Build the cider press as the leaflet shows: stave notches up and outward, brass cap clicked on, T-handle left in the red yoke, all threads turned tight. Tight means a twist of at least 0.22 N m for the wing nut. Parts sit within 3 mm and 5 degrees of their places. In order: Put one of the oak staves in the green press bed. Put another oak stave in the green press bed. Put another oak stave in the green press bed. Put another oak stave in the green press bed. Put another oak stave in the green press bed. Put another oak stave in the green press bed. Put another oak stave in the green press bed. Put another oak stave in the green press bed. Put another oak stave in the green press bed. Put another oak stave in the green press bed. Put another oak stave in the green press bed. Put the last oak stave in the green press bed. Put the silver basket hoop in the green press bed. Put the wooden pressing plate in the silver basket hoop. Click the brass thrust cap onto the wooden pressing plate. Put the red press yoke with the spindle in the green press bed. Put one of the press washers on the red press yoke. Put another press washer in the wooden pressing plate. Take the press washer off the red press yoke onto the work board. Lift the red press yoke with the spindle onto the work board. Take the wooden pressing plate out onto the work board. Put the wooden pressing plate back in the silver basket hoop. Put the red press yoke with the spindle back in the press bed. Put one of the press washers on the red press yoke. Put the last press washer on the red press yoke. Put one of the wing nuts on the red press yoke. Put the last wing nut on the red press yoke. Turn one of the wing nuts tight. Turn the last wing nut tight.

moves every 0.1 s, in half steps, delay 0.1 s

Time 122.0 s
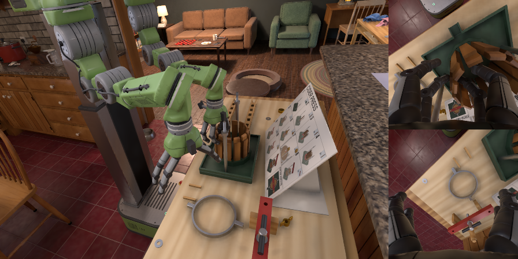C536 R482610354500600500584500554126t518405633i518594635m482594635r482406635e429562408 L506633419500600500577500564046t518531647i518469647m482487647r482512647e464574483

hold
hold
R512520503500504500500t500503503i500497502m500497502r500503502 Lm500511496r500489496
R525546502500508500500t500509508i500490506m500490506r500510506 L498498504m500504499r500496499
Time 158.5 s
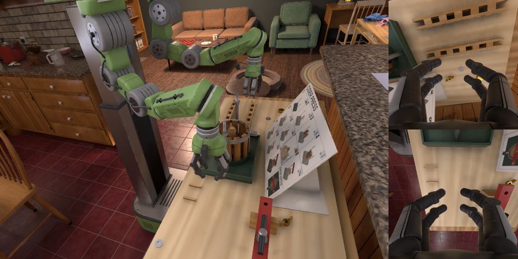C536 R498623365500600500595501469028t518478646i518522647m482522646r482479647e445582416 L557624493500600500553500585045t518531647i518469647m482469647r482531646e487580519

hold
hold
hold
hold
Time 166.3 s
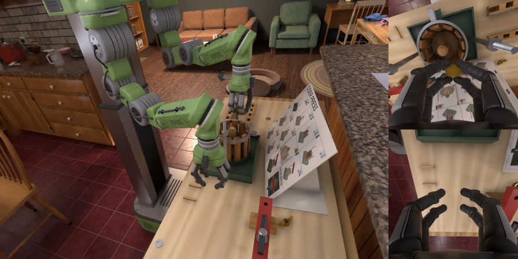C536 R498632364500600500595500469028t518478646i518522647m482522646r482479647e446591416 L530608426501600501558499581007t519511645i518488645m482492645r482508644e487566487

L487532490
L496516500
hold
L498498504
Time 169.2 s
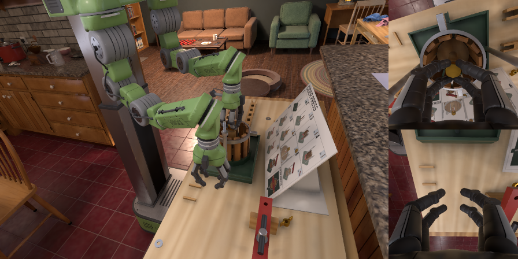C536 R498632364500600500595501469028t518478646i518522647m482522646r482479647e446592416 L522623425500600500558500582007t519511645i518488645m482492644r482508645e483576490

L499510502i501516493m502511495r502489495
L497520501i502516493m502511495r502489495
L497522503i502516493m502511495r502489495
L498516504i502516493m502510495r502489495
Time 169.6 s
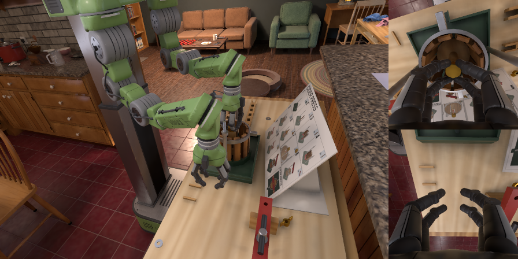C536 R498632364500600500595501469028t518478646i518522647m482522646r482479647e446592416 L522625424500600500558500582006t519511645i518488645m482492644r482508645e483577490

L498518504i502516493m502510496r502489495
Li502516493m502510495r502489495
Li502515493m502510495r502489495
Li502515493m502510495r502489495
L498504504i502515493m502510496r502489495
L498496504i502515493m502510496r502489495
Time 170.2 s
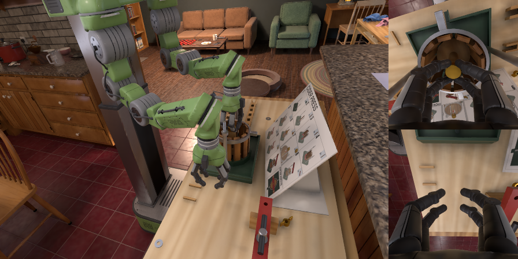C536 R498631364500600500595500469028t518478646i518522647m482522646r482479647e446592416 L522626424500600500558500582005t519510645i518489644m482493644r482508644e483577489

L497494503i502515494m502510496r502489496
L497494503i502516493m502510495r502489495
L497494503i502516493m502510495r502489495
Li502516492m502510495r502490495
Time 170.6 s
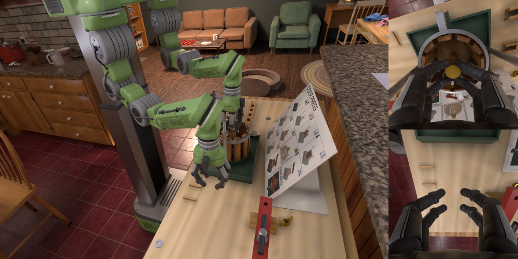C536 R498632364499600500595501469028t518478646i518522647m482522646r482479647e446592416 L522625424500600500558500582005t519510645i518488645m482492644r482507644e483577490

Lt498490495i502516492m502510495r502490495
Li502516493m502510496r502490496
Lt498492496i502514494m502507497r502492497
L499496502t498494498i502510496m502504499r502496499
Lt499496498i502507497m502501499r502498499
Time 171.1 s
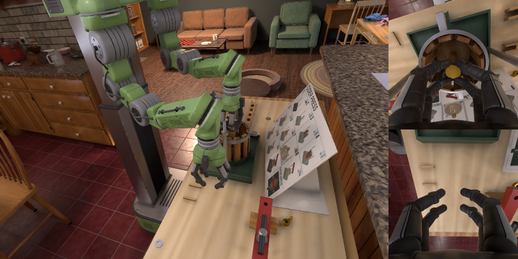C536 R498632364500600500595501469028t518478646i518522647m482522646r482479647e446592416 L522625424500600500558500582006t519510645i518488645m482492644r482508644e483577490

L498496504t499497499i502506498m502499500r502500500
L498496504t499498499i502504498m502499500r502501500
Li502504499m502498501r502502501
Lt499499500i502503499m502498501r501502501
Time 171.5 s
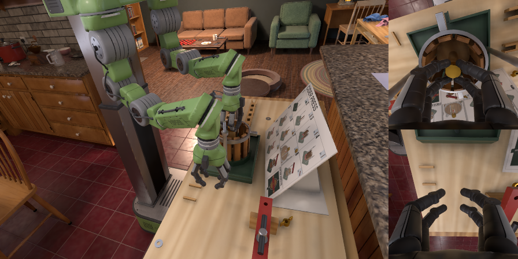C536 R498632364500600500595501469028t518478646i518522647m482522646r482479647e446592416 L522625424500600500558500582008t519512646i518487645m482490645r482509645e483577490

R500498500t500497500i500503500m500504500r500496500 Li501502500m501499501r501501501
R511490485t500491500i500509500m500509500r500491500 Lt500499500i500501500m501500500r501500500
R524482465t500490500i500511500m500511500r500489500 L499496502t500500499i500500499
R543470436500502500500 Lt500501499i500499499m500499499r500501499
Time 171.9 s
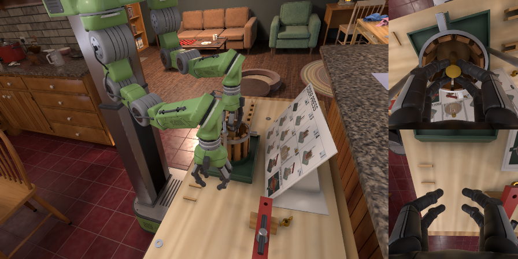C536 R499630362500600500595501469039t518472646i518527647m482527646r482473647e447591415 L522624424500600500558500582010t519513646i518487646m482489646r482510646e483577490

R558464414 L499492502t500502499i500498499m500498499r500502499
R566458400498504499500 L499474502t500502500i500498500m500497500r500503500
R567458398 L503454503t500505500i500495500m500494500r500507500
R567462398497504497500 L520446513t499505501i500495501m500493501r500508501
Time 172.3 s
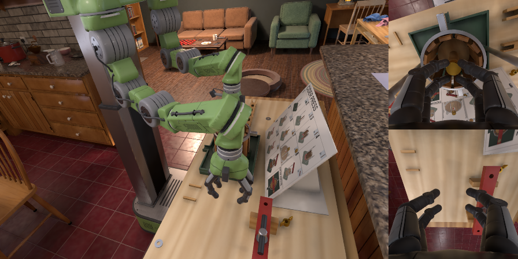C536 R511624344498600501594502467050t518467646i518533647m482533646r482467647e459583400 L522621424500600500558500582015t519515646i518484645m482487645r482513645e483575489

R564470404e561432422 L542450525500496500500m500494501
R554490423 L571464547500490500500t500502501i500498501m500496501
R539510445495502496500 L593478567500486500500r500502501
R522532470 L592496593500482500500t500501500
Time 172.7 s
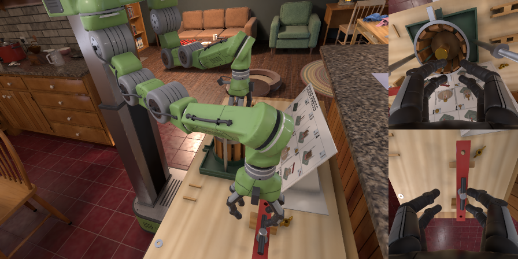C536 R523620325499600502594502466050t518467646i518533647m482533646r482467647e472569384 L533613430500600500554500584024t518520647i518480646m482480646r482520646e487569490

R509538489e505506493 L580504612500476500500e526516544
R500528500 L563512624501472498500e513524554
L552514630501472498500
L547516632503470499500
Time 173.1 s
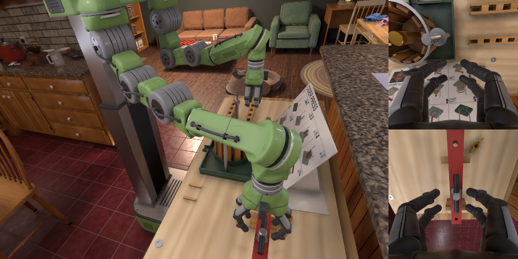C536 R525627322500600500594500465050t518467646i518533647m482533646r482467647e474568381 L550614452500600499539501592025t518521647i518480646m482480646r482521647e492572500

L543518630502470501500
L543520630502470501500
L541520625502472501500
L534516602503476499500
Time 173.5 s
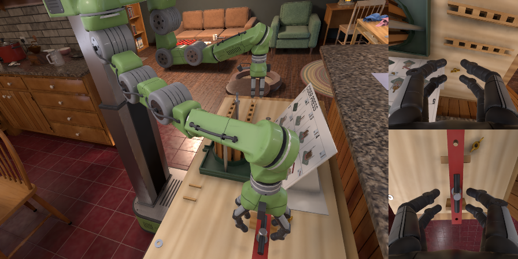C536 R525627322500600500594500465050t518467646i518533647m482533646r482467647e474569381 L559618479500600499519501598025t518521647i518480646m482480646r482521647e492574511

L522512573501484498500
L509506539501492498500
L501500513
hold
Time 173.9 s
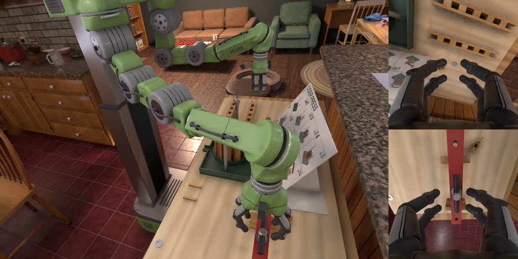C536 R525627322500600500594500465050t518467646i518533647m482533646r482467647e474569381 L564620491500600499509501600025t518521647i518480646m482480646r482521647e493576517

R498498504
L499500502
hold
R498496505
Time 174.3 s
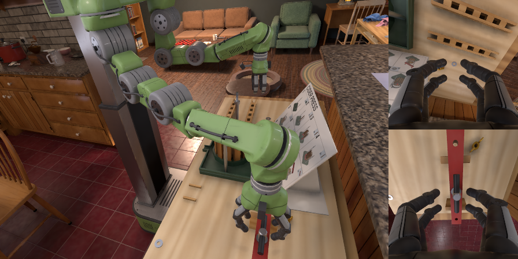C536 R525627322500600500594500465050t518467646i518533647m482533646r482467647e474569381 L564620491500600500509500600025t518521647i518480646m482480646r482521647e493576517

R499496508
hold
hold
hold
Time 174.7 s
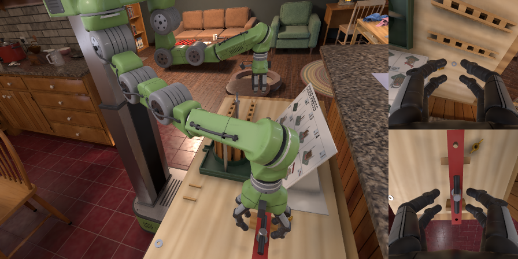C536 R525627323500600500594500465050t518467646i518533647m482533646r482467647e474569381 L564620491500600500509500600025t518521647i518480646m482480646r482521647e493576517

R506514496
R510530491502500501500
R507546494
R503552499
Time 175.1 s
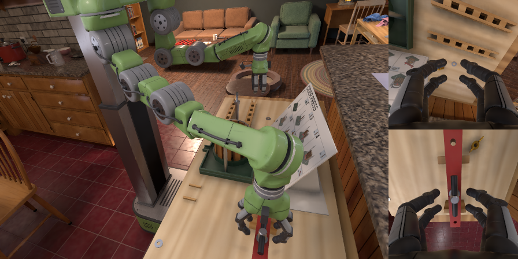C536 R527631322499600501594501465050t518467646i518533647m482533646r482467647e475568380 L564620491501600500509500600025t518521647i518480646m482480646r482521647e493576517

R499556502
R498548504e503504499 Le507508499
R497536503
R498522504
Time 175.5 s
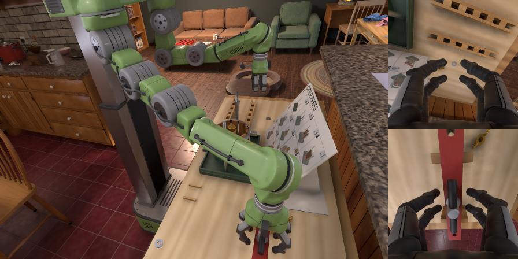C536 R527642322499600501594501465050t518467646i518533647m482533646r482467647e476569379 L564620491500600500509500600025t518521647i518480646m482480646r482521647e493577517

R498510504
R498502504
hold
hold
hold
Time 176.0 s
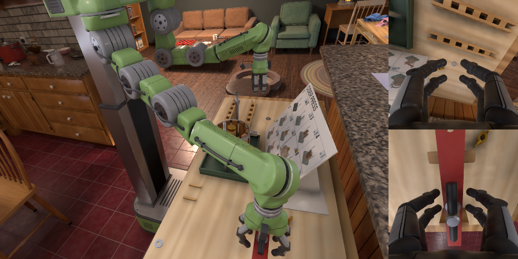C536 R527644321500600501594500465050t518467646i518533647m482533646r482467647e476570378 L564620491500600500509500600025t518521647i518480646m482480646r482521647e493577517

hold
Rt500505500i500494500m500495500r500506500
Rt500511500i500489500m500489500r500511500
Rt500511500i500489500m500489500r500511500
Rt500508498i500487497m500487497r500513497
Rt500519492i500472488m500473489r500528488
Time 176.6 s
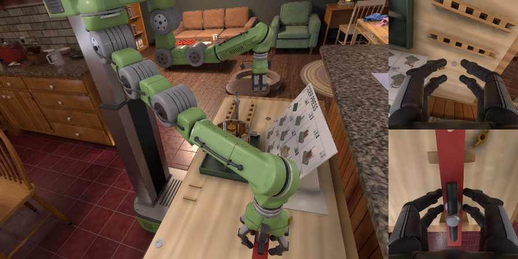C536 R527644321500600501594500465033t518475647i518525647m482525646r482475647e476570378 L564620491500600500509500600025t518521647i518480646m482480646r482521647e493577517

Rt500530485i500458476m500458477r500542476
Ri500458476m500459477 L499498513500496500500
Rt500530485i500458476m500459477r500542476 L501498533500492500500
R498480504 L506500562500486500500e503508519
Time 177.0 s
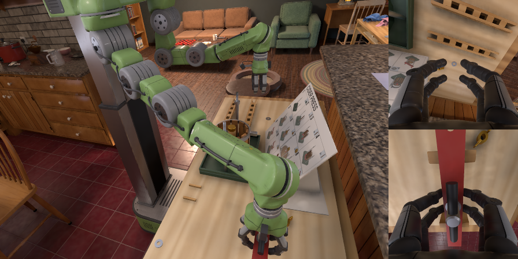C536 R527645321500600501594501465029t518477645i518523646m482523645r482477646e476570379 L564620491500600500508500600025t518521647i518480646m482480646r482521647e493577517

R498458504m500458477 L510500592500480500500e505514528
R499430506i500457475e496498509 L511500614500476500500e504510535
R499406517498498499500e498500504 L511500625500472500500e507506538
R505404539 L510502627500472500500
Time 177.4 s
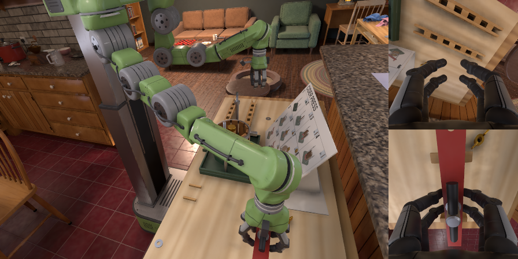C536 R527639321500600501594500465029t518478645i518523646m482523645r482478646e476570379 L566620507500600500496500600025t518521647i518480646m482480646r482521647e493579523

R516410568500494500500 L511500623500472500500
R525430598501492503500 L510502607502476501500
R532438615499490502500 L507500578502482501500
R535448625500490500500 L503500547502490501500
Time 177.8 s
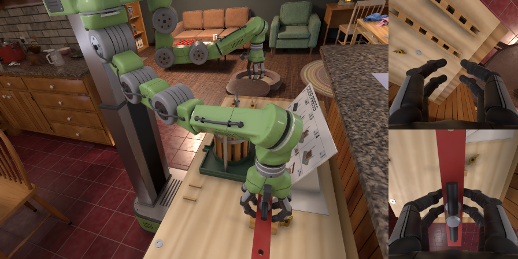C536 R530622333500600500595499469029t518478645i518523646m482523645r482478646e475572387 L569620531500600499477501597025t518521647i518480646m482480646r482521647e495579530

R532454630502490501500 L501498522
R532456630501490503500 L498498505501498498500
R533456628501488503500
R535456629502488501500
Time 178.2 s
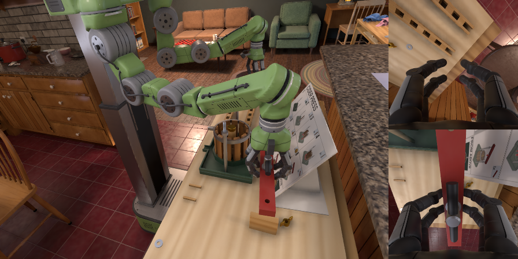C536 R538614358500600499597499475029t518478645i518523646m482523645r482478646e476574401 L570620537499600500472500596025t518521647i518480646m482480646r482521647e496579532

R534458631502488501500
R534458631502490501500
R534458631502490501500
R533458628500488500500
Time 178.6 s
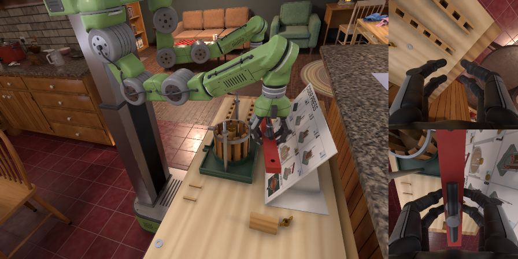C536 R545606384500600499599500483029t518478645i518523646m482523645r482478646e478571413 L570620537500600500472500596025t518521647i518480646m482480646r482521647e495579532

R531458627500488500500
R531456627500490500500
R531458627502490501500
R532458626502488501500 L497498501
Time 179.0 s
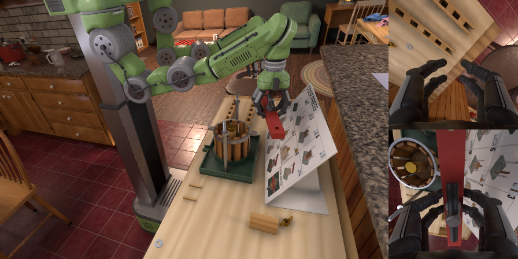C536 R553599410500600499600500491029t518478645i518523646m482523645r482478646e482564425 L570620537500600500472500596025t518521647i518480646m482480646r482521647e495579532

R533458624501488498500
R527462608501490498500
R518470584501494498500
R509478550501496498500
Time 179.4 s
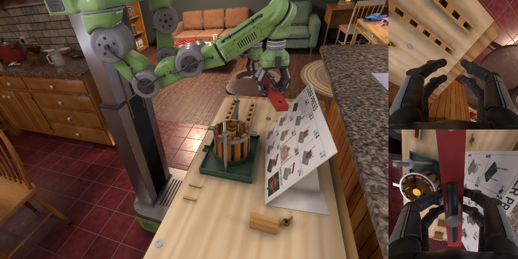C536 R560592434500600499600500498029t518478645i518523646m482523645r482478646e488557436 L570621538500600500472500596025t518521647i518480646m482480646r482521647e495579532

R502486521
hold
Re499476497
Re499476497
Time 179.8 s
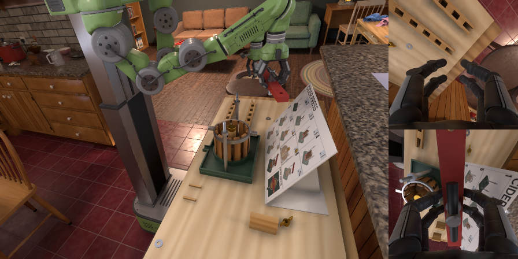C536 R562590441500600499600500500029t518478645i518523646m482523645r482478646e489555439 L570621538500600500472500596025t518521647i518480646m482480646r482521647e495579532

hold
hold
R493494495 L495498498
hold
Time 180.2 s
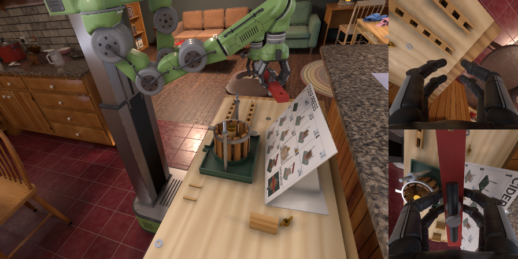C536 R562590441500600499600500500029t518478645i518523646m482523645r482478646e489555439 L570621538500600500472500596025t518521647i518480646m482480646r482521647e495579532

R493496495 L495496498
Re499476497
R496494498
hold
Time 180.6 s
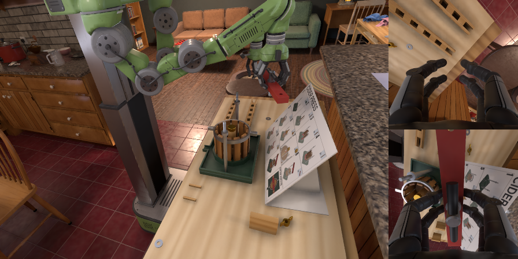C536 R562590440500600499600500500029t518478645i518523646m482523645r482478646e489556439 L569620537500600500472500596025t518521647i518480646m482480646r482521647e495579532

B497500494
B490502481
B481503463
B473505447
B467506435
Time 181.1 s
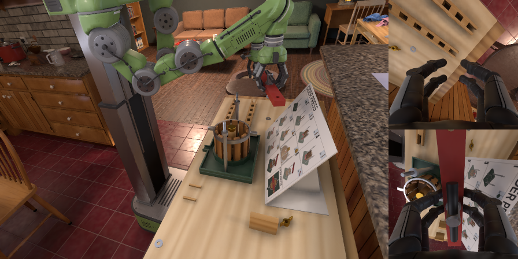C536 R557591435500600499600500495029t518478645i518523646m482523645r482478646e483555437 L569621532499600500477500597025t518521647i518480646m482480646r482521647e494579530

B464507430
B464507431
B467507436
B473506446
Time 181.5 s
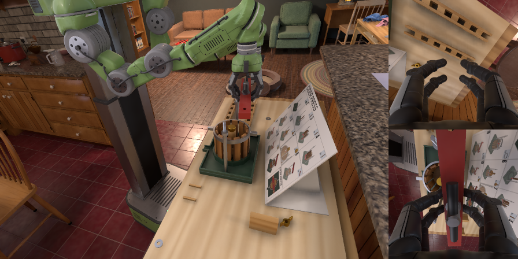C536 R530589419501600499597499476029t518478645i518523646m482523645r482478646e460555435 L561620511500600500495500600025t518521647i518480646m482480646r482521647e488579524

B481504462
B490501481
hold
hold
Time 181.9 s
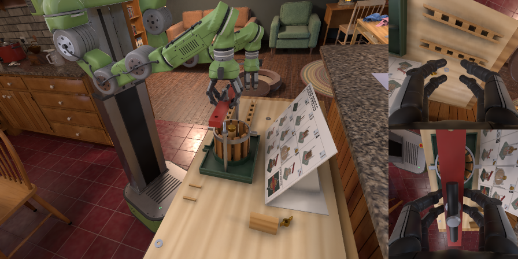C536 R515590412500600499594499465029t518478645i518523646m482523645r482478646e447556435 L556620500500600500507500600025t518521647i518480646m482480646r482521647e485579520

hold
R495492502500500500500
hold
hold
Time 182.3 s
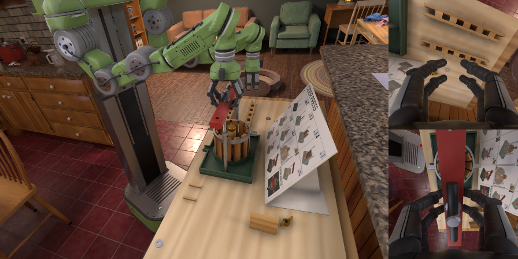C536 R516590411500600499594500465029t518478645i518523646m482523645r482478646e446555435 L557621499499600500507500600025t518521647i518480646m482480646r482521647e485579520

hold
hold
hold
R509492519
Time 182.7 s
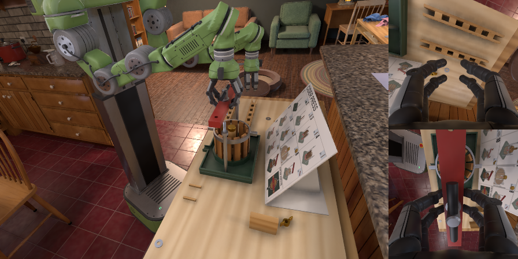C536 R515590412500600499594500465029t518478645i518523646m482523645r482478646e446555435 L556620500500600500507500600025t518521647i518480646m482480646r482521647e484579521

R521488542
R533492560e529488524
R535500564e528488525
R526518546e518500519
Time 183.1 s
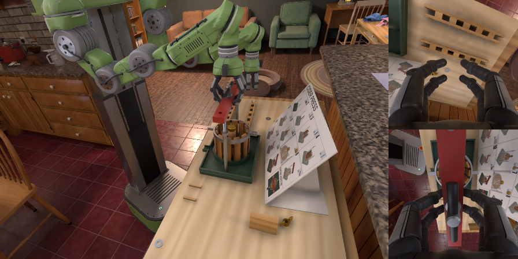C536 R520589418500600499594500465029t518478645i518523646m482523645r482478646e450554438 L556620500500600500507500600025t518521647i518480646m482480646r482521647e484579521

R510528522503500499500e506510507
R498522504e500510500
Re501504498
hold
